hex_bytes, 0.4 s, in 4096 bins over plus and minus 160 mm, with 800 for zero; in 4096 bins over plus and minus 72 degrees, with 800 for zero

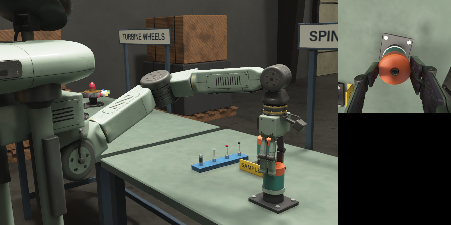R 280 387 1047, 0 100 0, -68 0 -73, 57. Base. Camera 502, -1 21 98, 100 3 0

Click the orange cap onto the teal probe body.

7F780D7F38008008006EA800800800
